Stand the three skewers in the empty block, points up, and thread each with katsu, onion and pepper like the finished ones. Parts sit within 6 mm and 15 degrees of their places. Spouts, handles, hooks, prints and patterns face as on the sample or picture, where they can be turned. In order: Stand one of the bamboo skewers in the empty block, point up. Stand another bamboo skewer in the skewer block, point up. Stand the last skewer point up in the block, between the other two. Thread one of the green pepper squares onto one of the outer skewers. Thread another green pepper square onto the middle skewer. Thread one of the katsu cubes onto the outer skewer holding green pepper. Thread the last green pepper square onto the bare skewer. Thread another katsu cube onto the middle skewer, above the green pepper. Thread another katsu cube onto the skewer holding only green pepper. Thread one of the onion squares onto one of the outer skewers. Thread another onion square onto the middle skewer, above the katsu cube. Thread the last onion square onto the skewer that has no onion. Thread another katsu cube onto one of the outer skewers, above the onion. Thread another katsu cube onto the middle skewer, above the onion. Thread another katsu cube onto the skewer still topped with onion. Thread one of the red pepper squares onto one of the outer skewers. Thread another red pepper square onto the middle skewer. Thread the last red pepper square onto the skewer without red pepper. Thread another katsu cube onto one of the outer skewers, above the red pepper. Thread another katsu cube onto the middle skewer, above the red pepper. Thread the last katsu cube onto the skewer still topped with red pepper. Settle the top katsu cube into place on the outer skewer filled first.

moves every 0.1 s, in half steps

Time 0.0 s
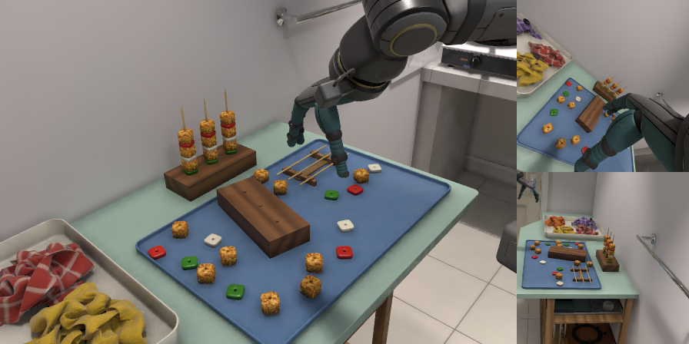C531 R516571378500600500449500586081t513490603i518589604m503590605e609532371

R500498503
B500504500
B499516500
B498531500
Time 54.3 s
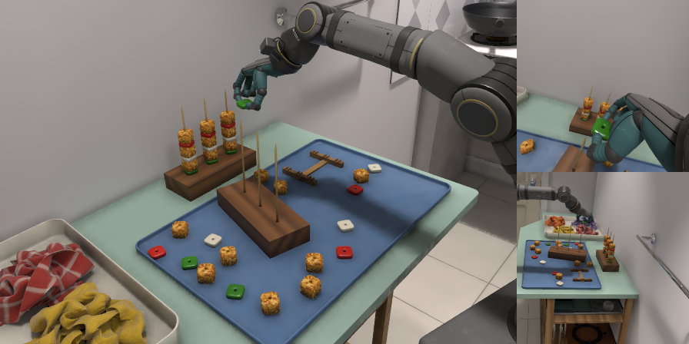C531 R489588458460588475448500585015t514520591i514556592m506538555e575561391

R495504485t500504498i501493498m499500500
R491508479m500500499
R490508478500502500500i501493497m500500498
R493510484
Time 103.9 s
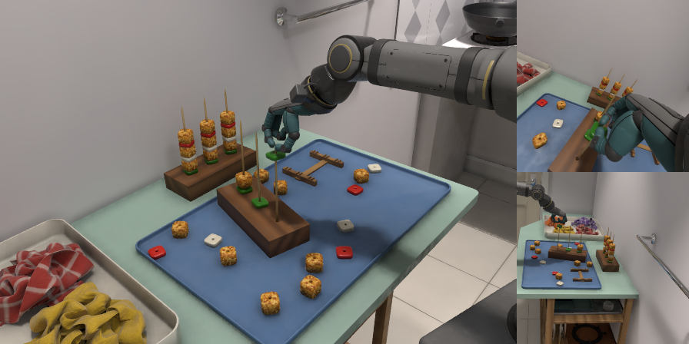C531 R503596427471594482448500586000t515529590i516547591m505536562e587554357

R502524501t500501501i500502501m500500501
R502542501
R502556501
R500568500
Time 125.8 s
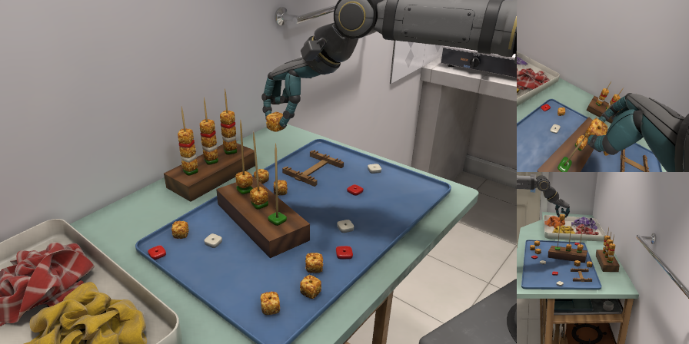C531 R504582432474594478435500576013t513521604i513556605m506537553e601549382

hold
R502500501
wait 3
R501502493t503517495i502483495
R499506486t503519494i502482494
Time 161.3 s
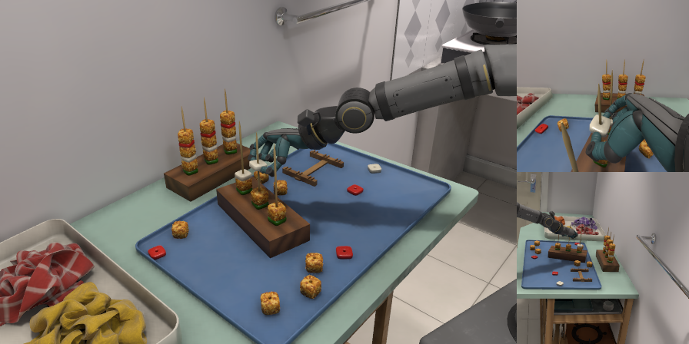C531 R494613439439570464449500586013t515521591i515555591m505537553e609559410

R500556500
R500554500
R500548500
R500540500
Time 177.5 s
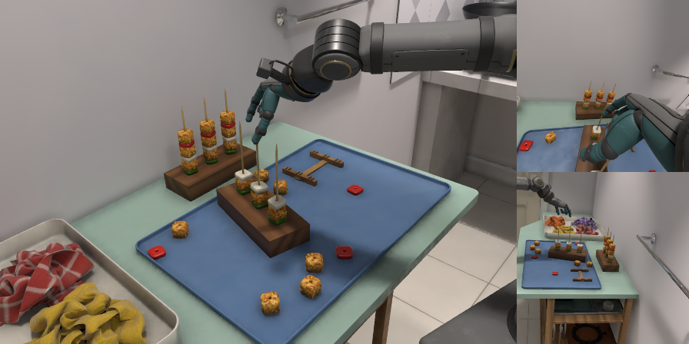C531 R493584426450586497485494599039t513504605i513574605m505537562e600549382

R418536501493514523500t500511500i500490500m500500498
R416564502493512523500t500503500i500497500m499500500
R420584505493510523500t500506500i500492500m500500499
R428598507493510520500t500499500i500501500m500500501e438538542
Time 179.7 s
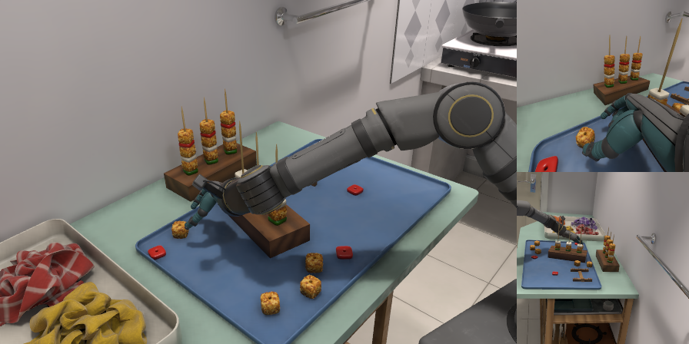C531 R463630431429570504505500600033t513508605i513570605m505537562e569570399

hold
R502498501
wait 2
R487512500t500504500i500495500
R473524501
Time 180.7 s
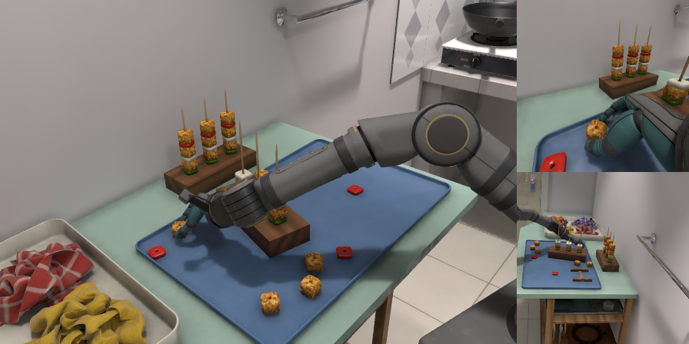C531 R456638431430571504505500600022t513514605i513562605m505537562e563577400

Rt500505500i500495500
Rt500505500i500495500
R502500501t500505500i500495500
Rt500505500i500495500
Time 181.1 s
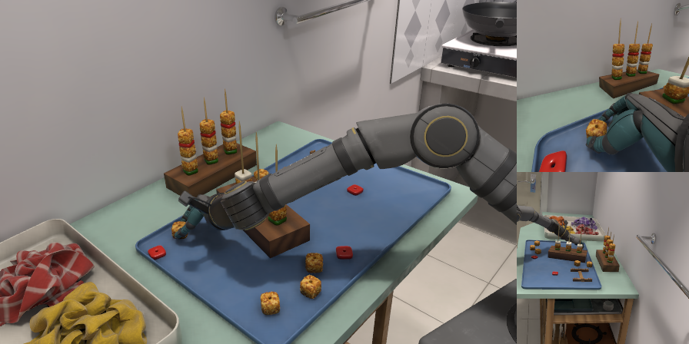C531 R456638431430571504505500600016t513519605i513558606m505537562e563578400

Rt500503499i500497499
Rt500508498i501492498m500500498
Rt501512497i502488497m500500497
hold
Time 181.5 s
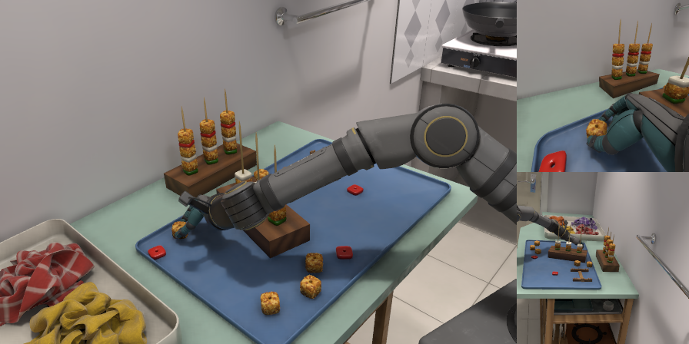C531 R456638431430571504505500600014t513520604i513556605m505537560e563578400

Rt500513497i501488497m500500497
Rt501513497
Rm500500497
hold
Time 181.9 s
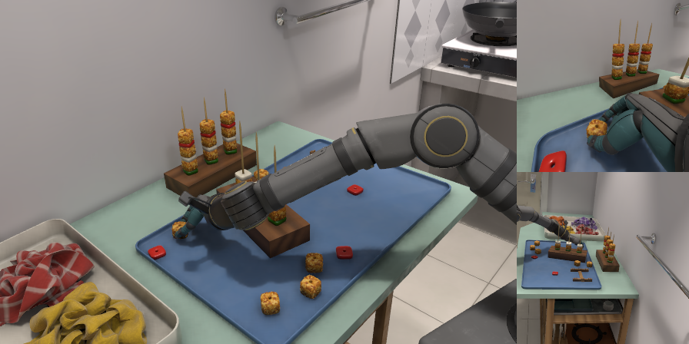C531 R456638431430571504505500600013t513520604i513556605m505537557e563578400

hold
R502488501m500500498e505498507
R503474503
R508446507500498500500
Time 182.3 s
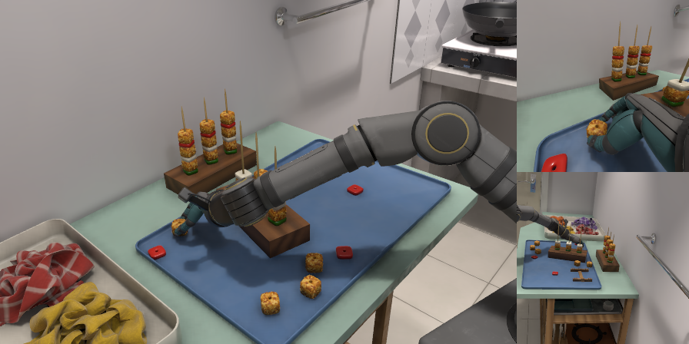C531 R457636431430571504505500600013t513520604i512556605m505537555e563577401

R512422510500494500500m500500498
R515400516499490502500
R520388523499488502500
R525382526500486500500
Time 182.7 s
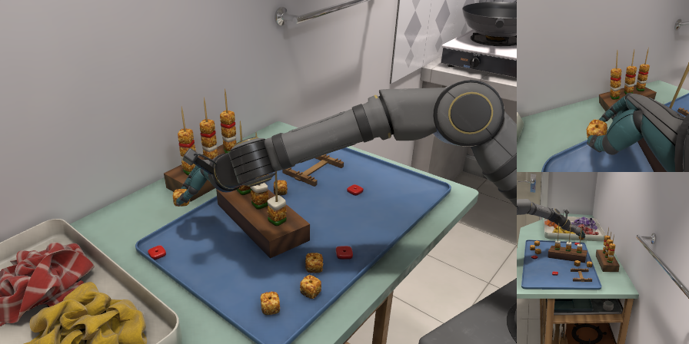C531 R459621433429571500500500600013t513520604i512556605m505537553e570570401

R529380528500484500500
R532382533500480500500e555470518
R538386538500478500500e557476523
R545392546500476500500e557482528
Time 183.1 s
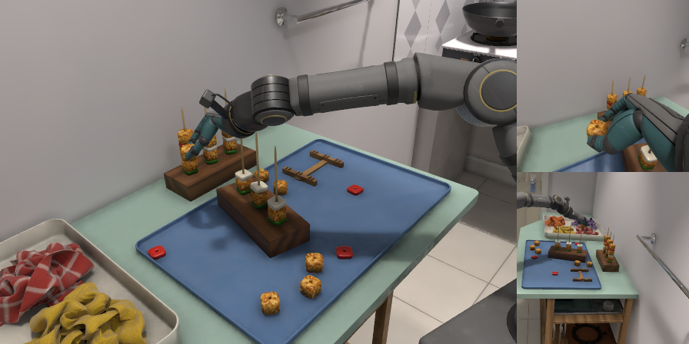C531 R466597439430571491487500599013t513521604i512556605m505537553e580564404

R552400550500472500500e558488531
R558418555500468500500e560498541
R564440560500466500500e559510548
R569466564500464500500e560522556
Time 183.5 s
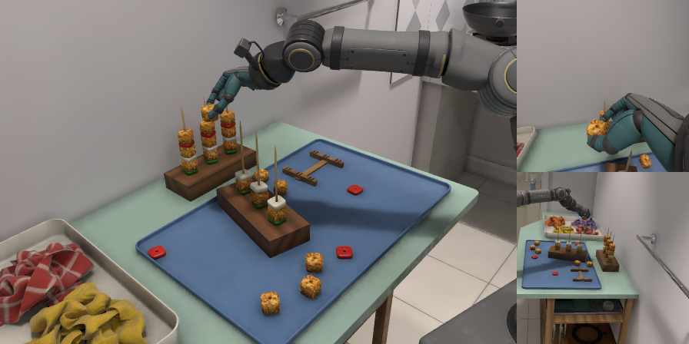C531 R476583449434571477468501595013t513521604i512556605m505537553e590563410

R572488567500462500500e559534564
R566500559502466501500e551538560
R553504548502472501500
R533504529500482500500
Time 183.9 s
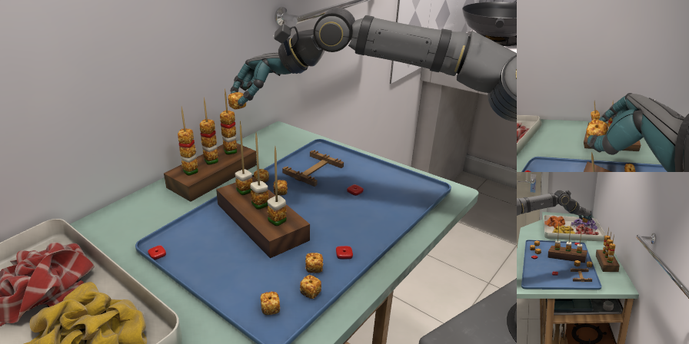C531 R488583458439571465450500587013t513521604i512556605m505537553e600569420

hold
R505502504
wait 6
R500500500
R498500499
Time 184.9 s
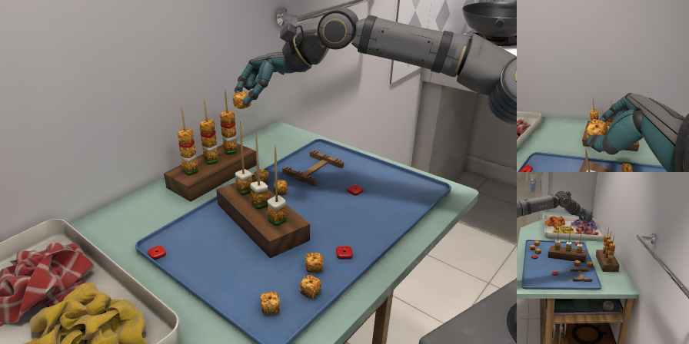C531 R489583459440571463448500585013t513521604i512556605m505537553e601571422

hold
hold
hold
R499502492t501514496i503485495m500501500
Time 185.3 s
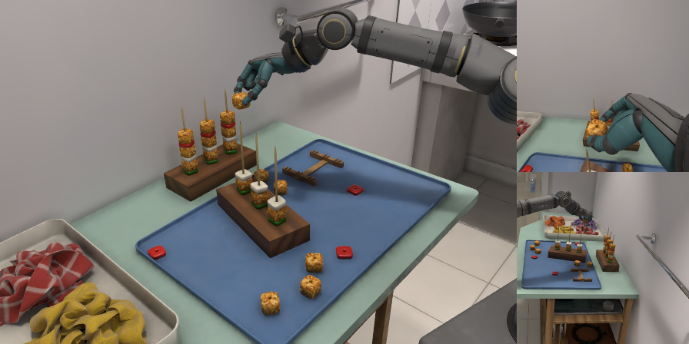C531 R489583459440571463448500585013t513521604i512556605m505537553e601571422

R498504480t501519494i503481493
R497508473502500501500t501520494i503480493
R498508475
R499512483i504480493
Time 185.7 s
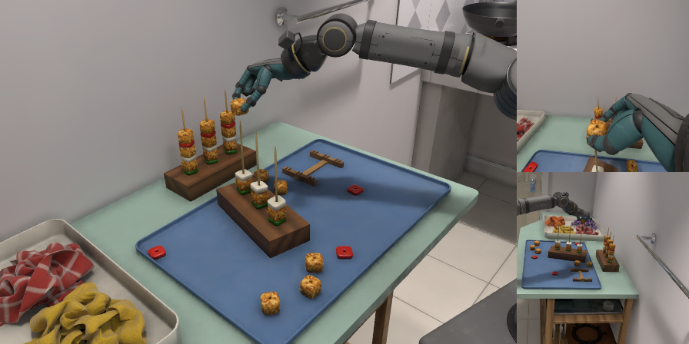C531 R488585455440571464448500585013t512521604i512555605m505538553e602569421

R499512489t502520494m500500499
R500514497
R501514498
R502516501
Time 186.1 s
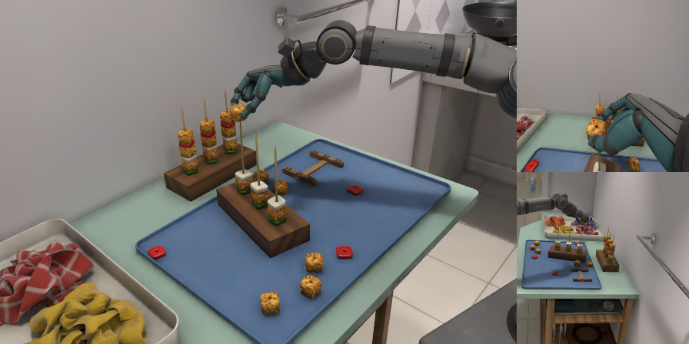C531 R488587453440571464448500585013t511521604i516555605m505538552e603568420

R502520501
R500528500t504521494
R500538500
R500550500
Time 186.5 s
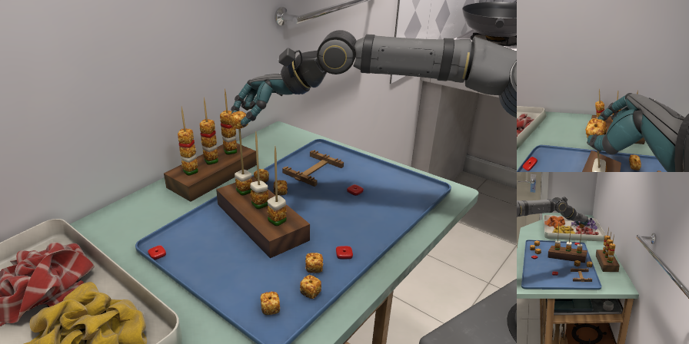C531 R488592453439571464448499585013t514521604i516555605m505538552e604569421

R500562503498500499500
R500568503
R500570503
R499572502
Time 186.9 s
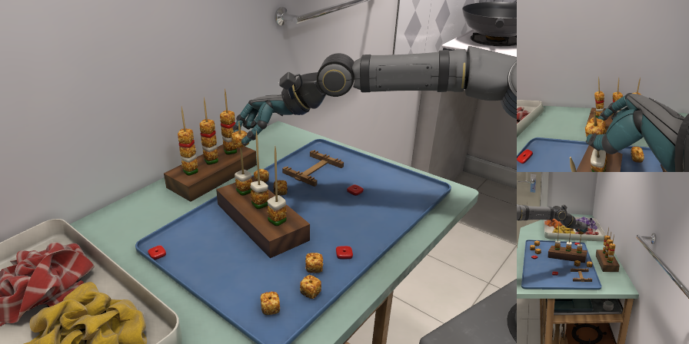C531 R488601453439570463448500585013t515521604i516555605m505538552e605570422

R499572502e500514513
R499570502
R500566503
R500558500
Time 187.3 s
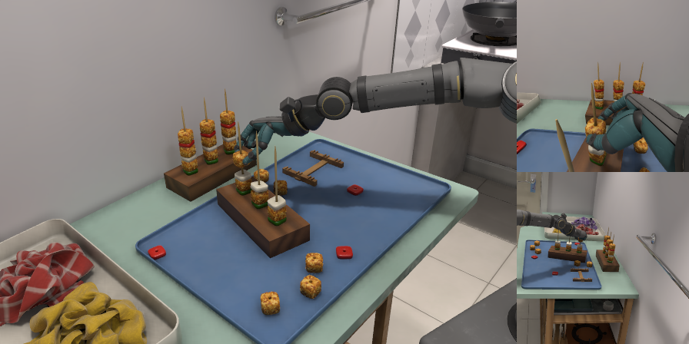C531 R487614453439570463448500585013t515521604i516555605m505538552e605572424

R500546500
R500530500
hold
Rt501521493
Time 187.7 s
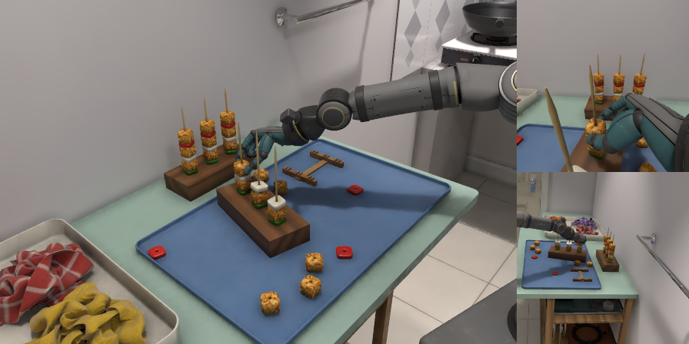C531 R487618453439570463448500585013t515521604i516555605m505538552e604573424

hold
hold
R500510500
R500512500
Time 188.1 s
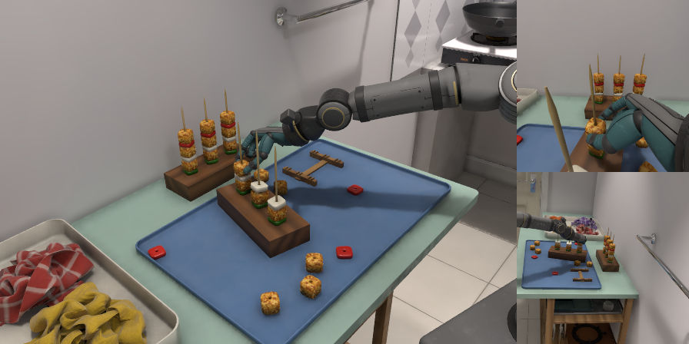C531 R487618453439570463448500585012t516521604i516555605m505538552e604573424

R500512500
R499512502
hold
hold
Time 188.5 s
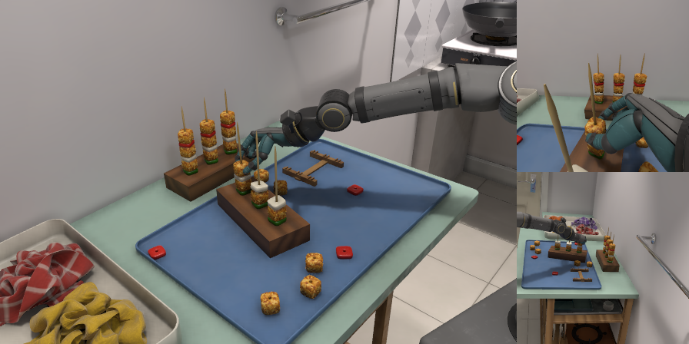C531 R487618453439570463448499585012t517522604i516555605m505538552e604573424

Rt500520494i500480492
R500510500
hold
hold
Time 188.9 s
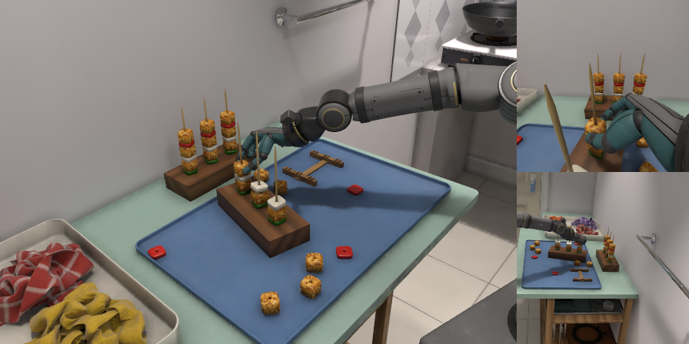C531 R487619453439570464448499585012t517521604i514555605m505538552e604573424

hold
Rt498520494
Rt498519494i502482493
R500506500t499509498i501491498
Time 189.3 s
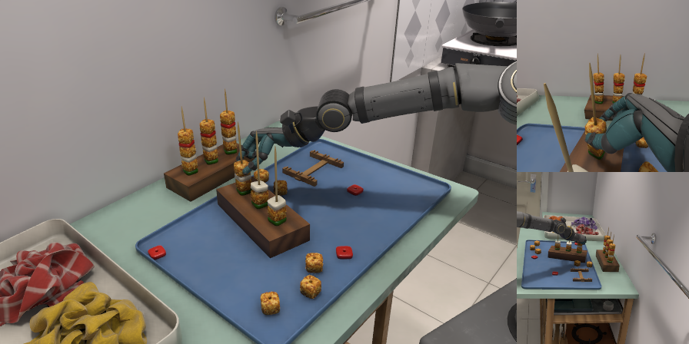C531 R487619453439570464448499585013t518521604i514555605m505538552e604573424

R500502500t501500500i501500500
R500500500t500499500i500501500
Rt500499500i500501500
Rt499499500i500501500
Rt499497500i500502500
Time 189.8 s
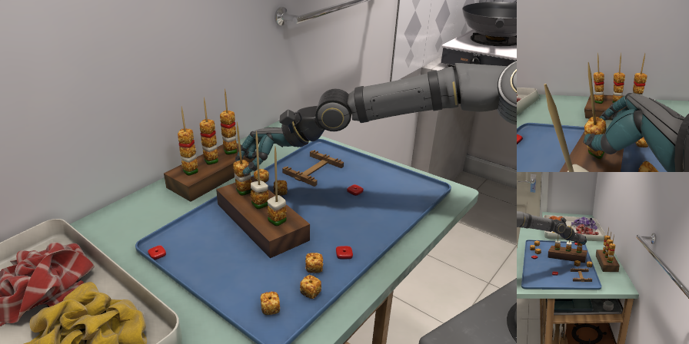C531 R487619453440571463448500585016t518519605i514557605m505538552e604573424

R505494504t497491500i500510500m500499504
R513484509t496489500i499513500m500499505
R525474516501504498500t496492500i499510500m500500506
R539468523503510497500t497497500m500500505
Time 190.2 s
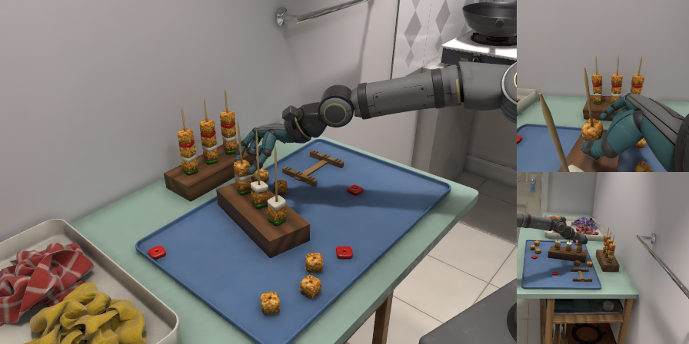C531 R489616455440571464449500586031t515509605i513569606m505537557e606572424

R553476527506520490500m500500505
R566492530508534481500
R576516531509546474500e489422409
R579538531511552472500e471432404
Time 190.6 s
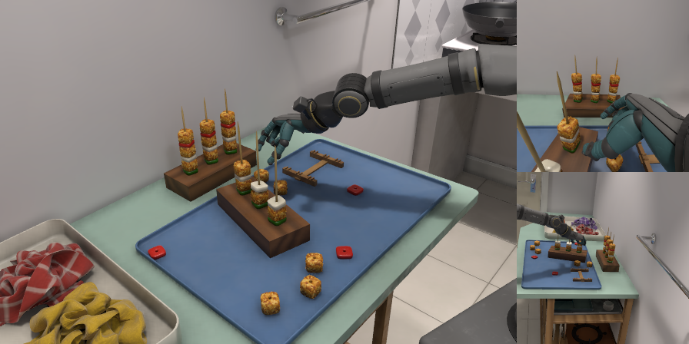C531 R501615460442578478465500594032t513509605i513570605m505537562e607561413

R572554530509550474500
R553562524505544478500
R530558518502534483500
R511552509500526487500
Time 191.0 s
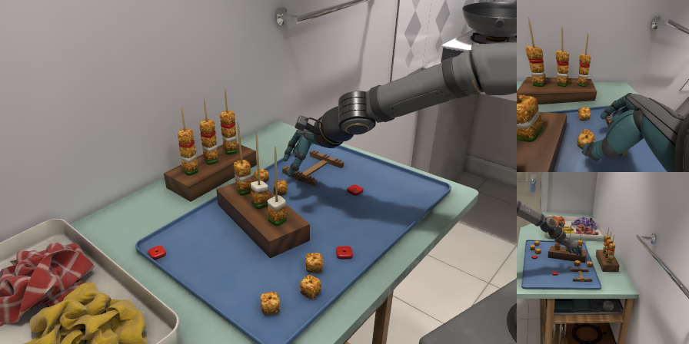C531 R511624465449586495491500600032t513509605i513570605m505537562e600555403

R500536506501516493500
hold
hold
hold
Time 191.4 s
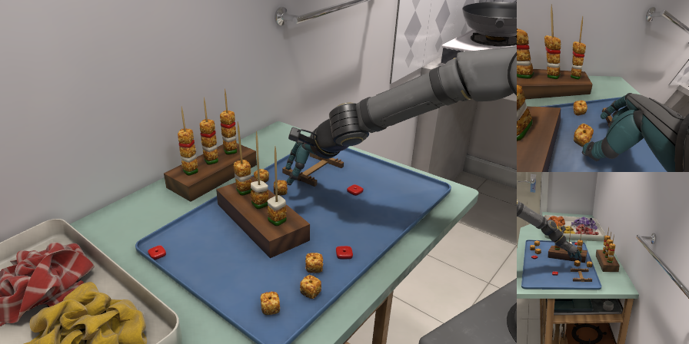C531 R511630466452588500500500600032t513509605i513570605m505537562e597556403

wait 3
R490512499498504499500t500503500i500497500
R479524500498510499500t500505500i500495500
R474536499500512497500
R477536499501510498500t500504500i500495500
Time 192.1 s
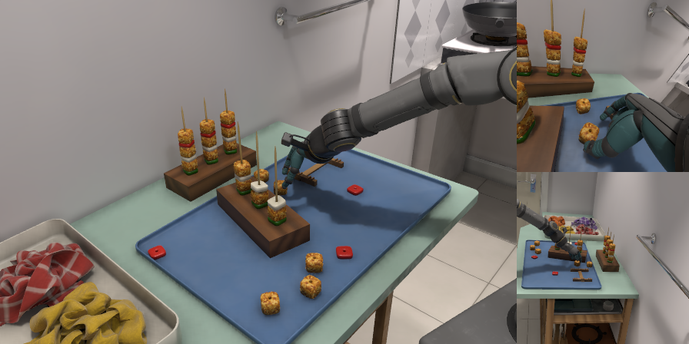C531 R508634466453588502504500600027t513512605i513566605m505537562e593559405

R487530500t500504500i500495500
R494518500t500504500i500495500
R499508502t500504500i500495500
Rt500504500i500495500
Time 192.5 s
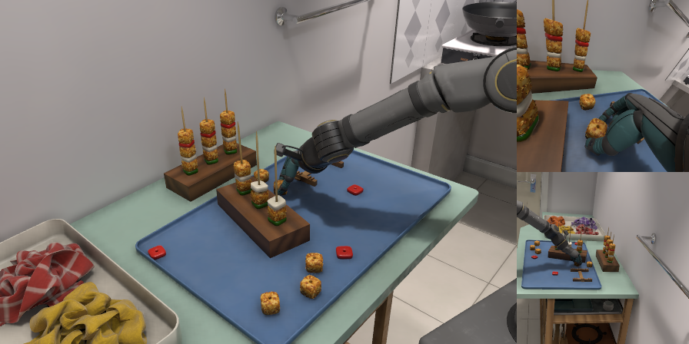C531 R507638466454589503507500600021t513516605i513561605m505537562e591560407

R502500501t500505500i500495500
Rt500505500i500494500
Rt499502499i500497499
Rt500506498i501493498m500500499
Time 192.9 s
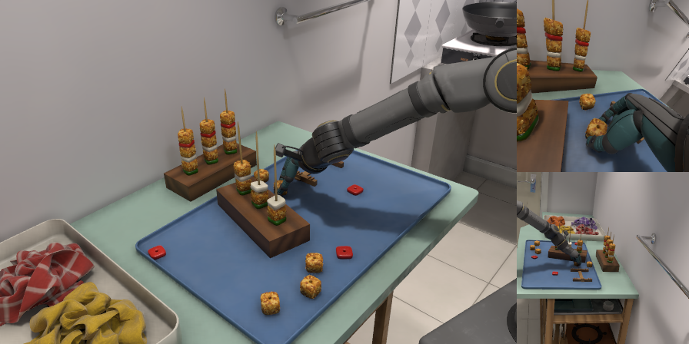C531 R507638466454589503507500600016t513519605i513557606m505537562e591560407

Rt500511497i501489497m500500497
Rt501513497i502488497
Rm500500497
R500496500m500500497
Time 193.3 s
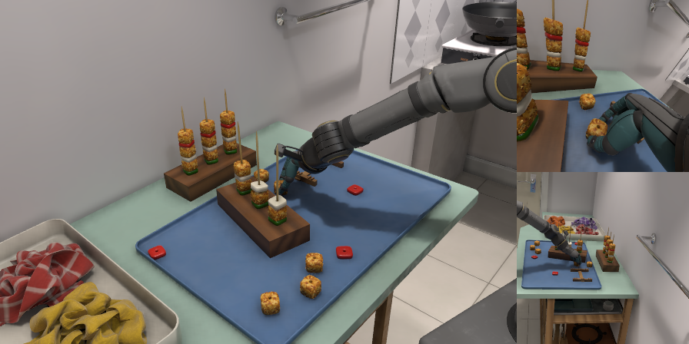C531 R507638466454589503507500600014t513520604i513556605m506537559e591560407

R501484498
R503464497500496503500m500500497
R505438491499490504500
R506416484500484506500
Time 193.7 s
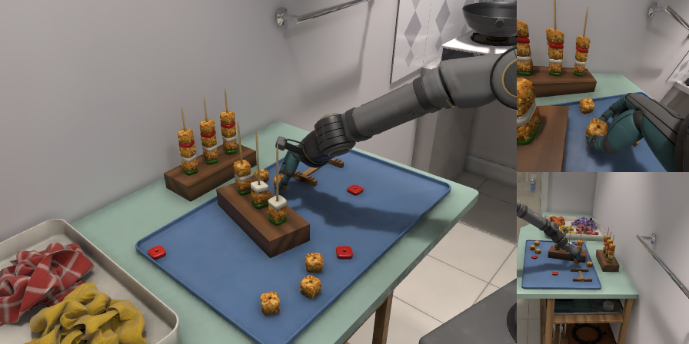C531 R507634465453588503505500600014t513520604i514556605m506537556e593558405

R501396477500476503500m500500498
R493388471502470501500e547478479
R479386466501466496500e536490492
R469388463504464493500m500501499e523498504
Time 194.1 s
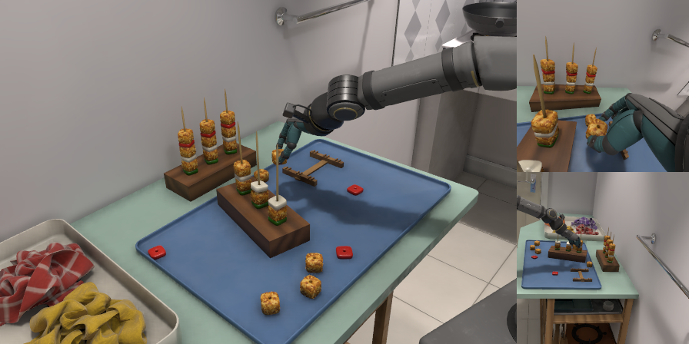C531 R506616460452587496490499600014t513520604i514556605m506537554e601554400

R463390457502462491500e512504513
R464394456500460494500
R471400454497458500500
R477408456495460503500
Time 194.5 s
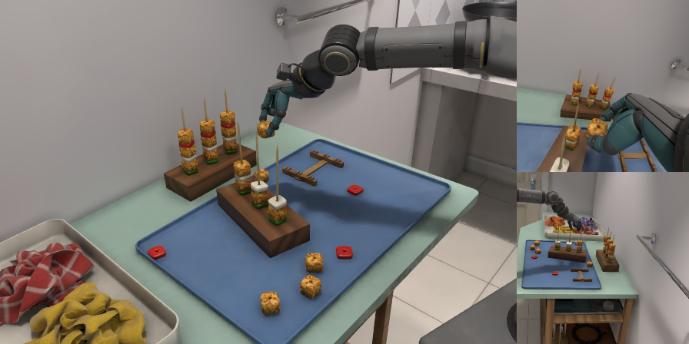C531 R500596452458590486467499594014t513520604i514556605m506538553e602555403

R485428466496468505500
R490450475497476503500t502512498
R493474486
R497488495500494500500
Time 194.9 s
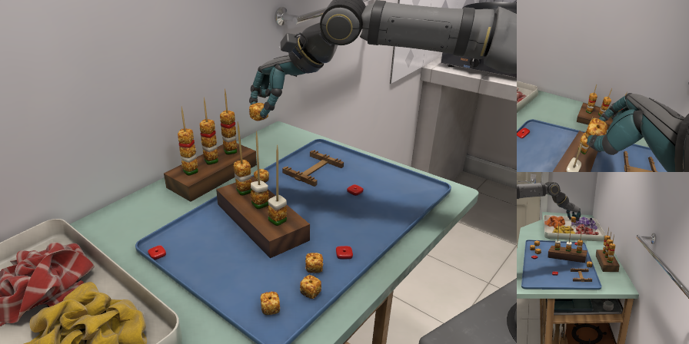C531 R497583446460588476449500586014t514520604i514556605m506538553e603557406

hold
hold
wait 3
R500502494t502517495i502483494
R499506486t502519494i502481493
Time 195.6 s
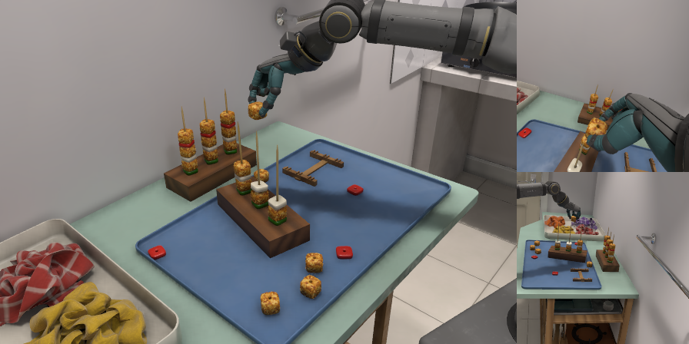C531 R496583445460588476448500586014t514521605i514556605m506538553e602557406

R498508480t502521494i502480493
R498510480
R499512486
R499512492
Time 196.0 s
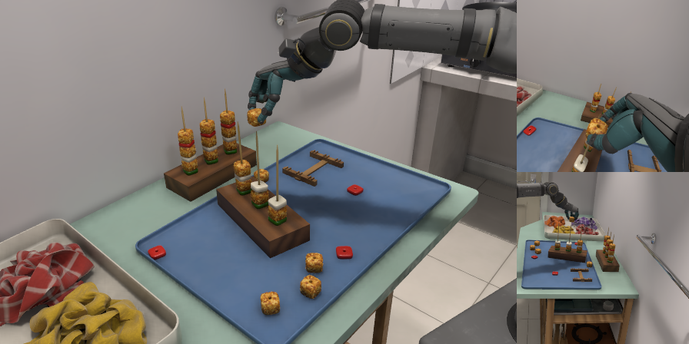C531 R496585442460588476448500586013t514522604i512555605m506538553e603555404

R500512497
R500514500
R502518501
R502520501
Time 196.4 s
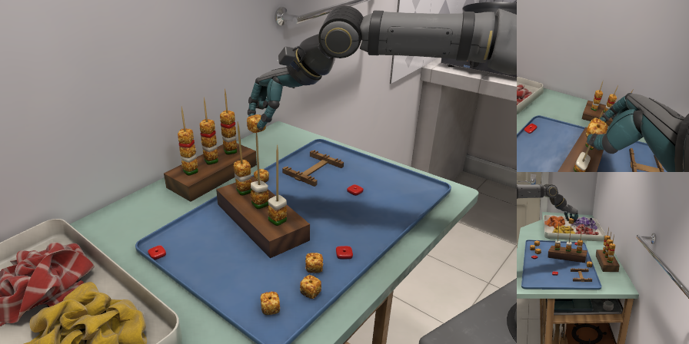C531 R496588441460588476448500586013t514522605i512556605m506538553e603555403

R502528501
R500538500e505504507
R500550500
R500562497t499520494i504479493
